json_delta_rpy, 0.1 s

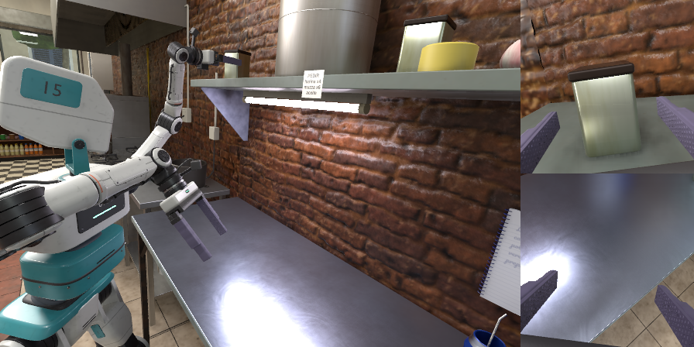R 521 -68 1147, 63 -1 -78, 0 -100 1, 128. L 368 552 1670, 49 87 1, 87 -49 0, 128. Camera 714 -694 1522, -13 96 -26, 99 15 7

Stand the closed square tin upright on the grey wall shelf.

{"left": {"position": {"x": -6.8, "y": -12.1, "z": 0.5}}}
